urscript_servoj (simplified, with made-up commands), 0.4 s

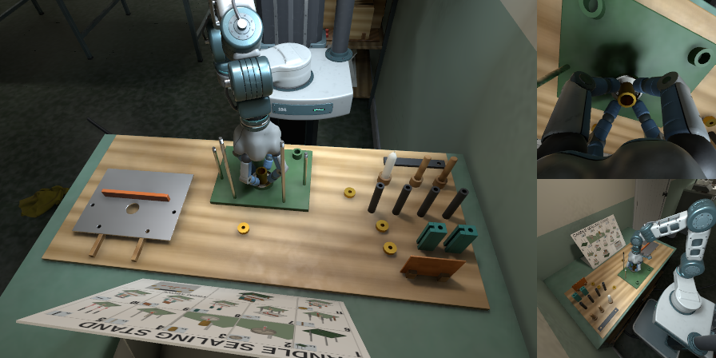R joints 66 -83 12 119 0 49 -46, 445 -54 911, 0 0 -100, 45 89 0, 35, tips 0 -27 157, 27 0 157, 0 27 158, -27 0 157. Torso joints 573. Base. Camera 927 31 1500, -61 -9 -78, -7 100 -6
servoj([1.1451, -1.4430, 0.2136, 2.0708, 0.0000, 0.8580, -0.8047])
rq_move(200)
set_thumb([0.000, -0.027, 0.157])
set_index([0.027, 0.000, 0.157])
set_middle([0.000, 0.027, 0.158])
set_ring([-0.027, 0.000, 0.157])
set_torso([0.573])
set_base([0.000, 0.000, 0.0000])

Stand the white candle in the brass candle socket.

servoj([1.1411, -1.4392, 0.1827, 2.0594, 0.0004, 0.9000, -0.8040])
rq_move(194)
set_thumb([0.000, -0.029, 0.157])
set_index([0.028, 0.000, 0.157])
set_middle([0.000, 0.029, 0.158])
set_ring([-0.029, 0.000, 0.157])
set_base([0.000, 0.000, -0.0003])
